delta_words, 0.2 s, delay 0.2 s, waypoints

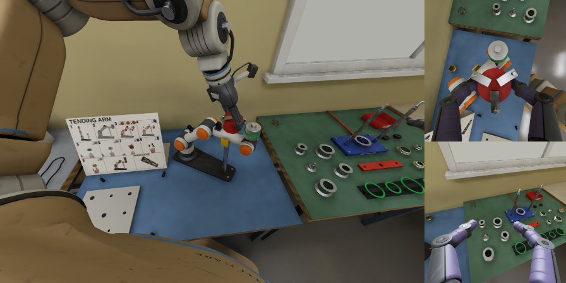R 519 215 248, 21 51 83, 97 0 -25, 66, tips 0 -42 146, 0 41 147. L 63 268 338, 32 93 18, 36 6 -93, 51, tips 0 33 146, 0 -35 146. Base. Head 24 47. Camera 662, 0 73 68, 100 0 0

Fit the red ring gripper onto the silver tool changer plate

R right 0 tipleft 1 open 1t500499500i500500500 L right 44 up 44 away 34 tipnear 2 cw 13 tipright 2 close 14t500481494i500528492 B500500500 E502500
